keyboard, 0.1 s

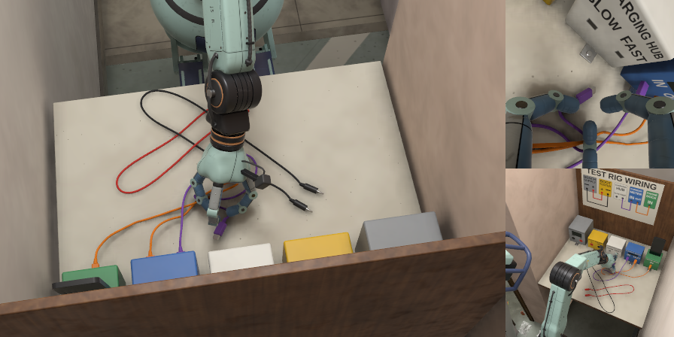R -72 1291 546, -13 82 -56, -94 -29 -20, 29, tips 0 -22 133, 20 11 133, -19 11 133. Base. Camera 1328, -1 90 45, 100 1 0

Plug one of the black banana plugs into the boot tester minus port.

> x1
